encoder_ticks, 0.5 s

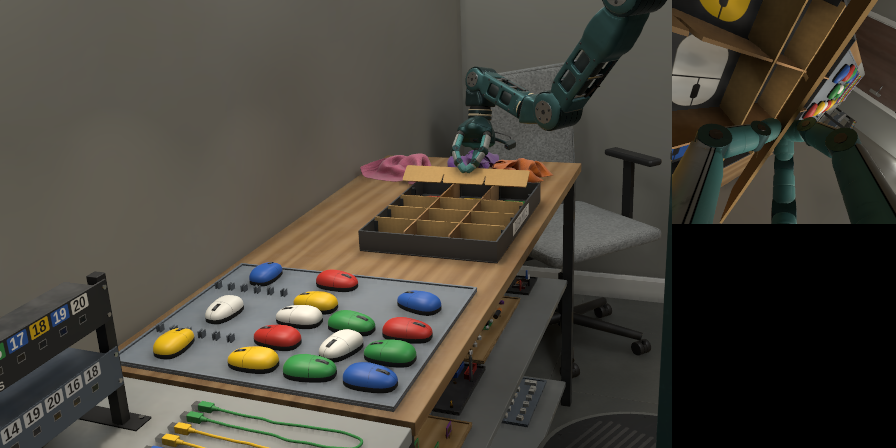R joints 12 31 75 13 -114 -119, 484 40 121, -30 76 -58, -21 53 82, 0, tips 0 -11 150, 5 3 150, -5 3 151. Torso joints 711. Base. Camera -800 1655 701, 70 -64 -32, -69 -72 -7
2184,2406,2897,2201,753,692,0,0,-11,150,5,3,150,-5,3,151,711,0,0,2048

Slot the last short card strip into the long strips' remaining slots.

2123,2376,3040,2025,768,664,14,0,5,141,-18,-10,132,19,-11,131,711,0,0,2048
